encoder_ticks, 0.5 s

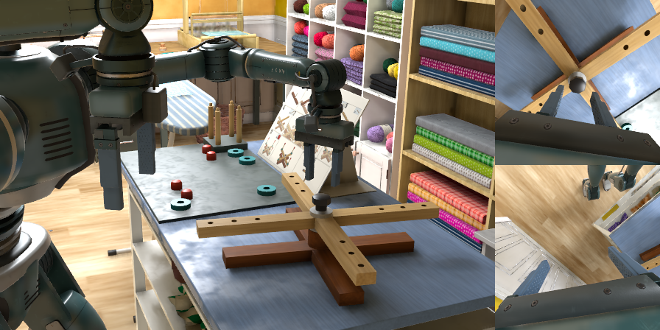R joints -8 126 28 110 -50 93 -147, 353 -326 360, 0 0 -100, 0 100 0, 110. L joints 96 37 -94 75 -85 91 -79, 558 228 178, 0 -1 -100, -89 46 0, 50. Torso joints 400. Base. Camera 614 -1028 634, -16 93 -33, 99 17 0
1961,3482,2369,3300,1476,3102,371,110,3137,2466,981,2902,1078,3079,1144,50,400,0,0,2048

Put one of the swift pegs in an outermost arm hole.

1961,3484,2371,3301,1477,3101,373,110,3136,2468,981,2903,1077,3078,1143,50,400,-7,11,2048
